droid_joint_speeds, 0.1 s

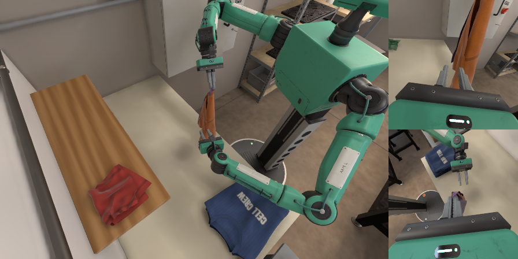R joints 96 54 -90 118 112 -59 -28, 506 -113 1212, 2 61 -79, 100 -3 0, 3. L joints 48 37 -69 92 130 -43 -81, 564 2 1017, -5 -96 -26, -100 5 0, 26. Torso joints 770. Base. Camera 818 473 1776, -22 -54 -81, -95 31 5

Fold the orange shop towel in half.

[-0.01, 0.01, -0.01, 0.01, -0.01, 0.01, 0.00, 1.00, 0.05, -0.44, 0.04, -0.61, 0.19, -0.54, -0.38, 0.76, 0.008, 0.000, 0.000, 0.00]
